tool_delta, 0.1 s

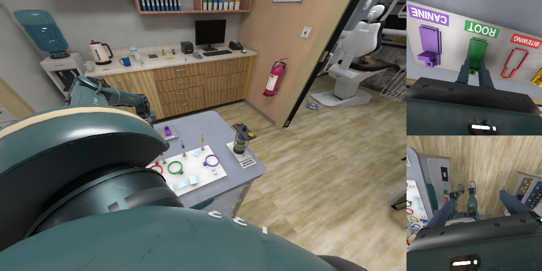R 388 186 -23, 0 100 0, 69 0 -72, 110. L -320 552 609, 0 100 0, -92 0 -40, 20. Base. Head 46 44. Camera 594, 0 69 72, 100 0 0

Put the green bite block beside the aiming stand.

R500500500 L500500501500500500511 B500500500
